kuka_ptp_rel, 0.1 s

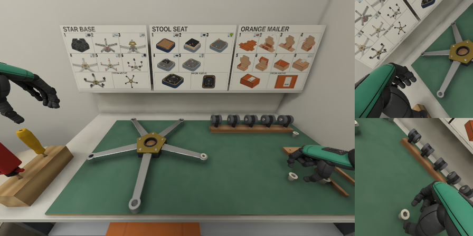R joints 105 110 -96 124 88 -47 -1, 431 -411 65, 5 2 -100, 97 26 5, 21, tips 15 22 124, 15 72 126, 6 44 74, -10 40 66, -21 39 59. L joints 135 88 -87 112 96 -86 15, 461 364 283, -1 0 -100, -98 20 1, 62, tips 15 -8 124, 21 -85 126, 4 -85 125, -12 -86 122, -27 -88 109. Torso joints 170. Base. Head 0 20. Camera 193 0 432, 84 0 -54, 0 -100 0

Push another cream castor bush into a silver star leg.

R: PTP_REL {A1 -0.38, A2 -0.21, A3 -0.45, A4 -0.02, A5 -0.52, A6 0.74, A7 0.29}
R: GRIP(20.6)
L: GRIP(61.6)
